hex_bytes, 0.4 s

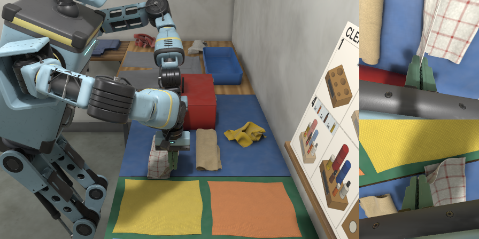R -23 718 977, 1 100 -1, -100 1 2, 2. L -20 709 1225, 6 100 -1, -100 6 1, 2. Base. Camera 769, 0 48 87, 100 0 0

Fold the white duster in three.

80D926784800801B06FFF7F88FB7759F4803805FFF800800800
